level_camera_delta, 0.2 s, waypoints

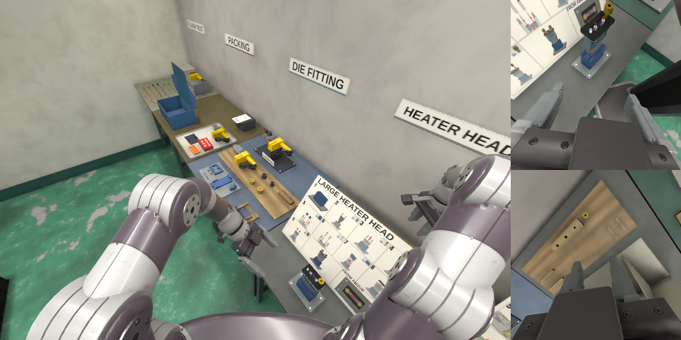R 523 592 368, 8 100 6, 4 5 -100, 41. L 35 660 291, 63 72 -30, -43 0 -90, 94. Base. Camera 811, 0 69 73, 100 0 0

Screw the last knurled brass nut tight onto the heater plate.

R520545509496482501500 L500500500500500500500 B500500500
